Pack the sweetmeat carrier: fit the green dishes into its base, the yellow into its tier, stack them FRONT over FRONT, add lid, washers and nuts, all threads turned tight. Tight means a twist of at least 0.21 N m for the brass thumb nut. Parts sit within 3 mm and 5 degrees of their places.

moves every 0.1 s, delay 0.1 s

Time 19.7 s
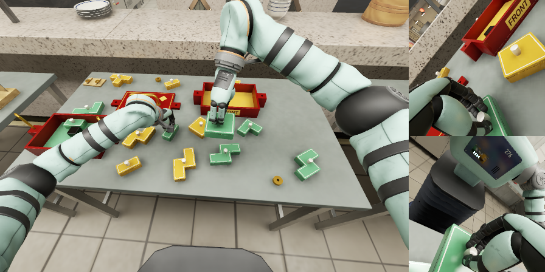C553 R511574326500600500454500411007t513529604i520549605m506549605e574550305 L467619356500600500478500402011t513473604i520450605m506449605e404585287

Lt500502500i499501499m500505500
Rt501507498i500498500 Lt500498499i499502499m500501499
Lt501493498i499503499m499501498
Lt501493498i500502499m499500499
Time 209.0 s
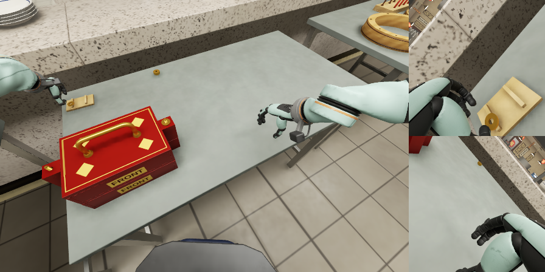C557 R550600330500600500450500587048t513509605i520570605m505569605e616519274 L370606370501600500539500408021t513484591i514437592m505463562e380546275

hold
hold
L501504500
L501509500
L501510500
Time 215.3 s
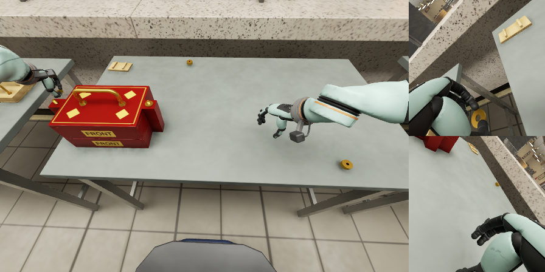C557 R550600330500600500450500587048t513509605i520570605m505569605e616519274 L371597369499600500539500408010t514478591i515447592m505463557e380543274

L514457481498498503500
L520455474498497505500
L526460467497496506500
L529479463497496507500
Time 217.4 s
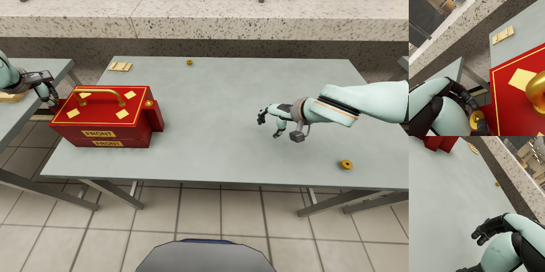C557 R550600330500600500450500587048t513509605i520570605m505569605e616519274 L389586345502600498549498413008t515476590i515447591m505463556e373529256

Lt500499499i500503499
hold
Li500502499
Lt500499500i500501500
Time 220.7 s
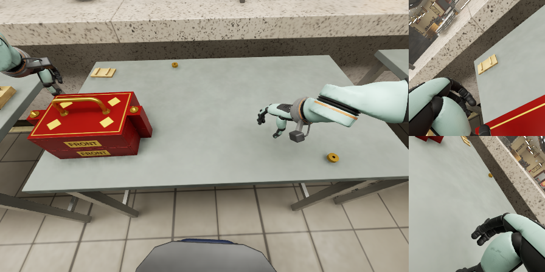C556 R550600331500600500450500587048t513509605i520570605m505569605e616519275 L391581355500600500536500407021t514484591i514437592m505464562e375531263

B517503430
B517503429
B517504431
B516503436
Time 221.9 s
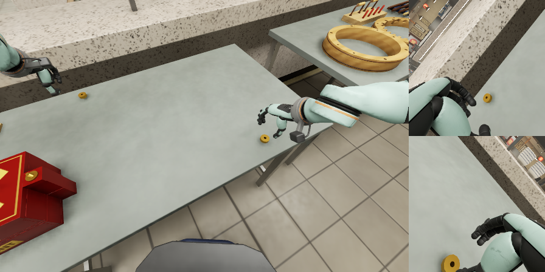C557 R550600330500600500450500587048t513509605i520570605m505569605e616519274 L390581354500600500536500407021t514484591i514437592m505464562e374531262

hold
hold
hold
R501505498t500501500i500498500m500498500 L497503504500497500500t499502500i499499500
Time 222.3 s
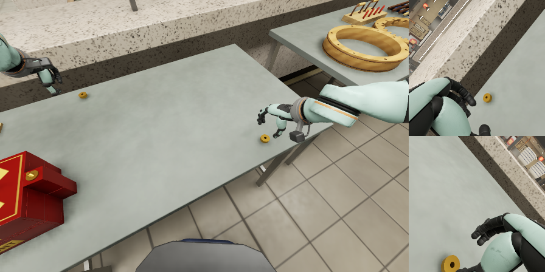C557 R550600330500600500450500587048t513509605i520570605m505569605e616519274 L391581355500600500536500407021t514484591i514437592m505464562e374531262

R502513497t500505500i500495500m500495500 L494510511500494500500t497507501i499493500
R503516497 L490518521500490500500t499508501i499492501
R503514498i500499500m500499499 L485524529501486500500
R501508498t500508499i499497500m500497499 L482530535501482501500
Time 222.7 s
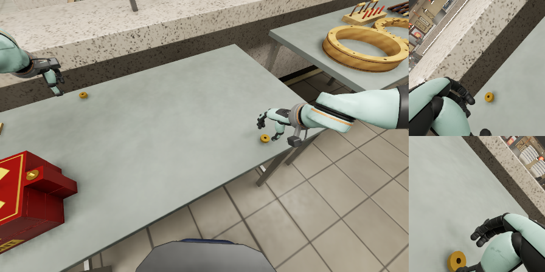C557 R551605330500600500450500587041t513512605i520566605m505565605e616522275 L388586360500600499544499410029t512489591i513432592m505464562e376535268

Rt500501500i500499500m500499500 L480533538501480501500
Rm500500501 L480531536501482501500
L483527531501484501500
L488519522501488501500
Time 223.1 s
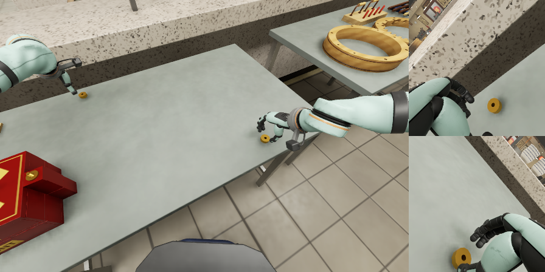C557 R551607329500600500450500587037t513515605i520564605m505565605e616524275 L378602378501600499569499428033t513492592i513429593m505464562e392549288

L493512514501492501500
L497505506
L499500500501499501500
L500498498
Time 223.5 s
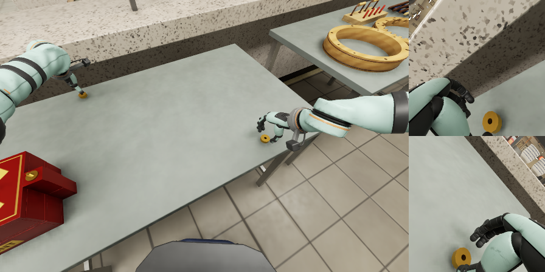C557 R551607329500600500450500587038t513514605i520564605m505565606e616524275 L375607384501600500576499435033t513492592i513429593m505464562e400552294

hold
hold
hold
hold
R500499499 L501497497
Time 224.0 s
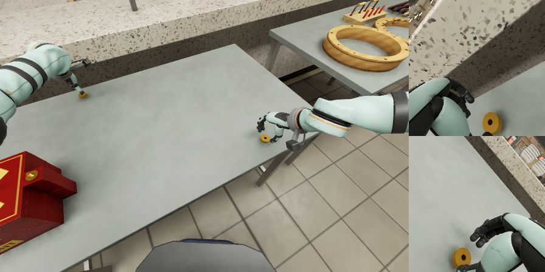C557 R551607329500600500450500587038t513514605i520564605m505565606e616524275 L375607384500600500576500435033t513492592i513429593m505464562e400553294

hold
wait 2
Lt500500501i500499501m500500501
Lt501503506i501495507m499499510
Lt503509510i503488511m499488529
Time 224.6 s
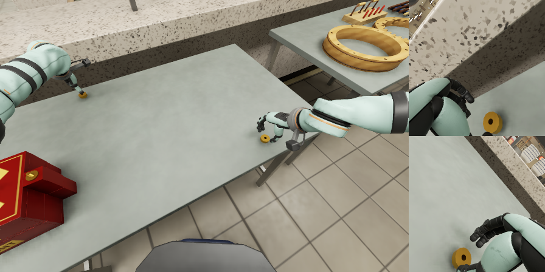C557 R551607329500600500450500587038t513514605i520564605m505565606e616524275 L375607384500600500576500435033t513492592i513429593m505464562e399552294

Lt500515510i504485509m499469539
Lt500515506i506489505m501452531
Lt499508502i505495501m501464515
Lt499503500m501476501
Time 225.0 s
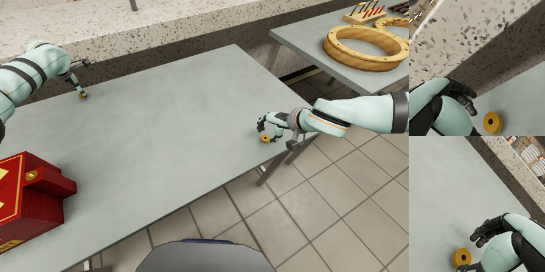C557 R551607329500600500450500587038t513514605i520564605m505565606e616524275 L375607384500600500576500435070t514507603i517412604m504436603e399552294

Lt499501500m501489499
Lt499501500
Lm500497500
R501500499 L501498498t500499501i500505501m500502500
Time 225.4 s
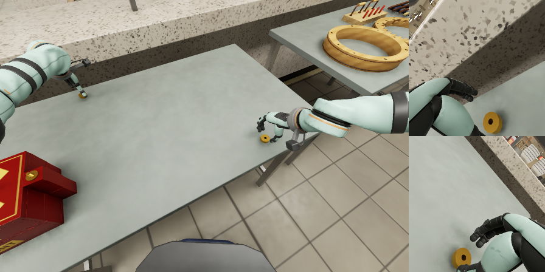C557 R551607329500600500450500587038t513514605i520564605m505565606e616524275 L375607384500600500576500435081t513510603i520411604m506411606e399552294

R501504499 L501499498t500493501i500511501m500508500
R501508499 L501500498t500488501i500514501m500511500
R501510499 L501502498t500488501i500512500m500511500
R501510498t500502500i500498500m500497500 L501503498i500511500m500511500
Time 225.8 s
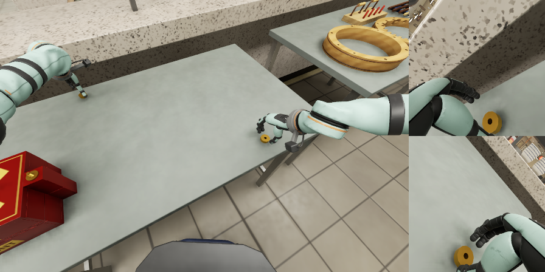C557 R551610329500600500450500587038t513514605i520564605m505565606e616525276 L375607384500600500576500435072t513505604i520422605m506418606e400553294

R500506499500501500500t500505500i500495500m500494500 L500502497t500495499i500510500m500512500
R500501499 L500501497t500497498i500504500m500511500
Rt500505500i500495500m500494500 L501502497t500492499i500503500m500505500
Rt500505500i500496500m500494500 L501502498t500501500
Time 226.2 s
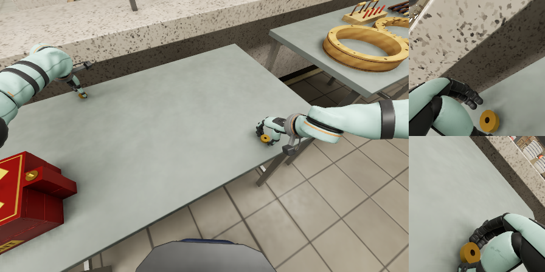C557 R551613329500600500451500587030t513518605i520560605m505560606e616528277 L375609384500600500576500435049t513495605i520434606m505432606e400554294

Rt500505500i500495500m500494500 L501501498t500496500i500504499m500503499
Rt500500499i500495500m500499499 L501501498t500496500i500501500m500501500
Rt500503499i499500500m500498499 L501502498t500496500m500501500
Rt500508498i499499499m500496498 L501502498t500499500
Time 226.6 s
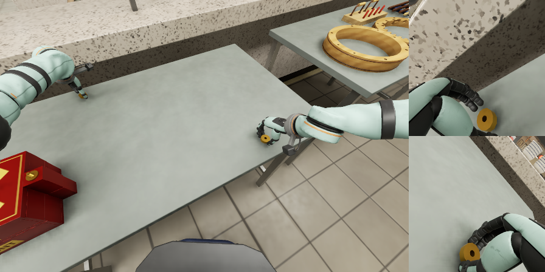C557 R551613329500600500451500587024t513519605i520556605m505556606e616528277 L375611384500600500576500435042t513490605i520436605m505436605e400554294

Rt500510498 L501501498t500496500i500502500m500502500
Ri500497499m500495498 L501500498t500498500i501500500m500500499
Lt500497500i500501500m500501500
L501499497t500499500i500499500m500499500
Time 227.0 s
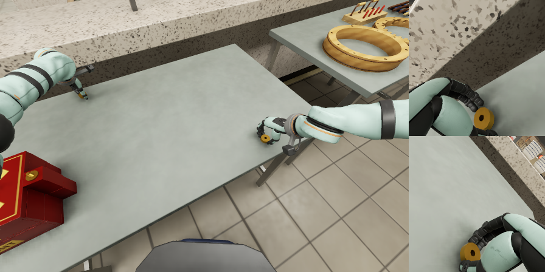C557 R551613329500600500451500587023t513521604i520557605m505556605e616528277 L375613384500600500576500435038t513487605i520436605m505436605e401555294

Lt500498500i500503500m500502501
L500498498t500495500i500505500m500505500
Rt500509498 Li500505500
Lt500495500i500506500m500506500
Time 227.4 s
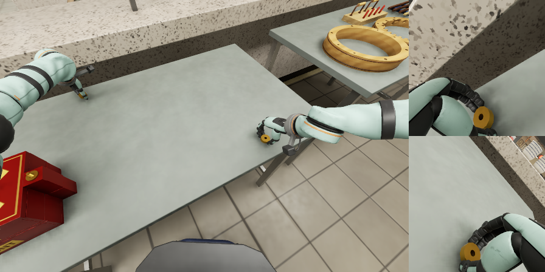C557 R551613329500600500451500587023t513521604i520556605m505556605e616528277 L375613384500600500576500435034t513485605i520439605m505438606e401555294

Lt500495500i500506500m500505500
Lt500495500i500506500m500505500
Lt500499500i500501500m500501500
Lt500495499i499502499m500502499
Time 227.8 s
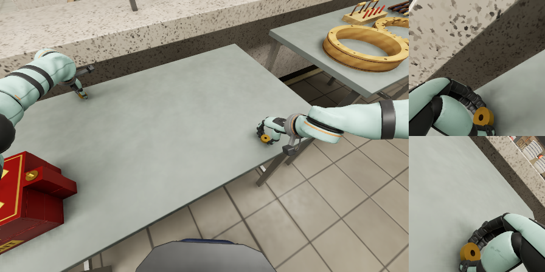C557 R551613329500600500451500587023t513521604i520556605m505556605e616528277 L375613384500600500576500435024t513481605i520444606m505444606e401555294

Lt500490497i499504498m500504498
hold
Li500505499m500505499
hold
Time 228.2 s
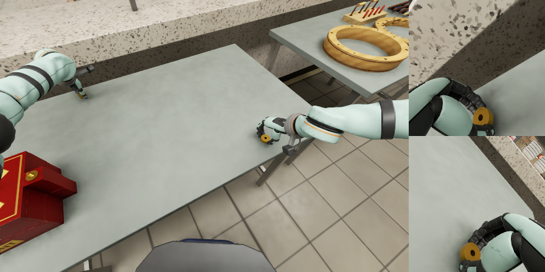C557 R551613329500600500451500587023t513521604i520556605m505556605e616528277 L375613384500600500576500435022t513479604i520445605m506444605e401555294

hold
hold
R500491499 L503489497500499501500
R498481499500499500500 L508481496
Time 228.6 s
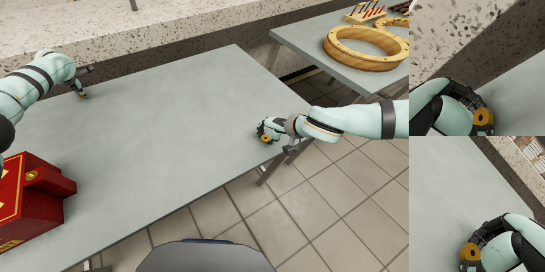C557 R551613329500600500451500587023t513521604i520556605m505556605e616528277 L375613384500600500576500435022t513480604i521445605m506444606e401555294

R492470499500497499500 L521475494500497500500
R486460498500496499500 L535472491500495499500e495484498
R483453498500496500500 L544470490500494500500e499482501
R481449499500495500500 L548468489500494500500t502491499m499505498
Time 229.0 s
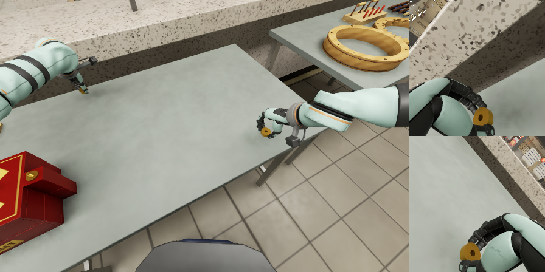C557 R548601329501600500448500585023t513521604i520556605m505556605e615519275 L384604382500600500579500439022t513480604i521445605m506444606e397550292

R481452499500495500500e489472496 L551467489500494500500
R483457499500496500500 L550467490499493500500
R488468498500497500500 L547469490499493499500
R493479499500498501500 L542473491499494499500
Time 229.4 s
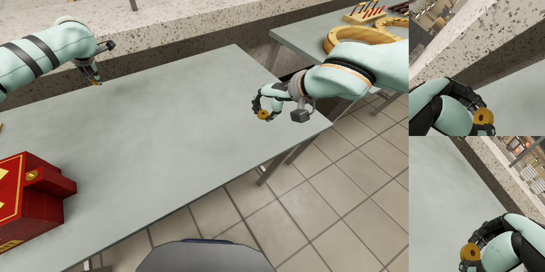C557 R540580329501600500442500581023t513521604i520556605m505556605e611507273 L405590378499600501585501447022t514480605i521445605m505444605e399542294

R497488499 L532479493499496500500
R499495499500499500500 L522485495500498500500
L511491497
hold
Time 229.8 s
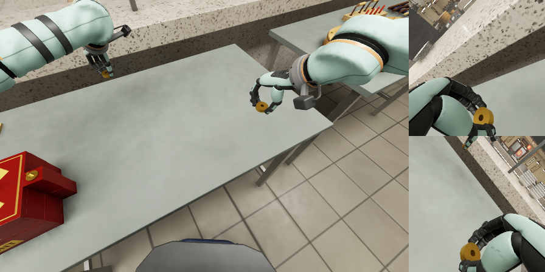C557 R538575329500600500440500580023t513521604i520556605m505556605e610505272 L419581375499600501588501453022t514480605i521445605m505444605e404538297

Lt499491498
hold
hold
B500500505
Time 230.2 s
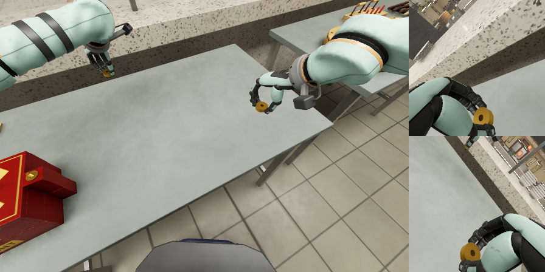C557 R538575329500600500440500580023t513521604i520556605m505556605e610505272 L419581375500600500588501453022t513480605i521445605m505444605e404538297

B500500513
B500500522
B500500531
B500499540
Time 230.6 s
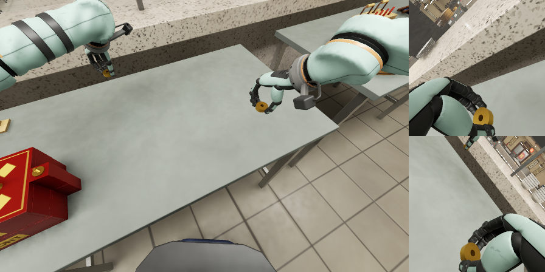C557 R538575329500600500440500580023t513521604i520556605m505556605e610505272 L419581375499600500588501453022t513480605i521445605m505444605e404538297

B500499548
B500500555
B500500561
B500499566
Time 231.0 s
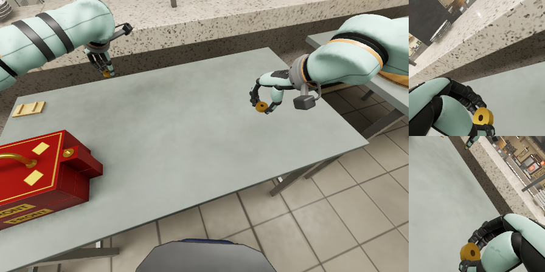C557 R538575329500600500440500580023t513521604i520556605m505556605e608505274 L419581375499600500588501452022t513480605i521445605m505444605e401538295

B500499572
B500500575
B500500577
B500499579
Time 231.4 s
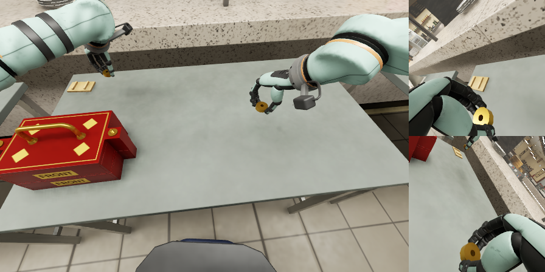C557 R538575329500600500440500580023t513521604i520556605m505556605e610505272 L419581375500600500588501452022t513480605i521445605m505444605e404538297

B500499579
B500500578
B499500576
B499499574
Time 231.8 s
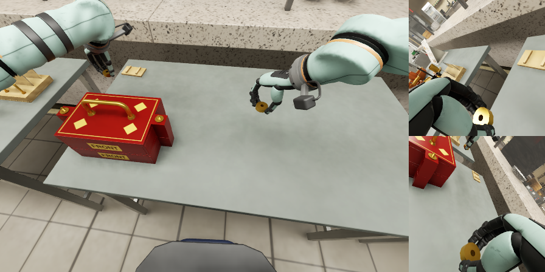C557 R538575329500600500440500580023t513521604i520556605m505556605e610505272 L419581375500600500588501452022t513480605i521445605m505444605e404538297

B500499570
B500499564
B500500558
B500500552
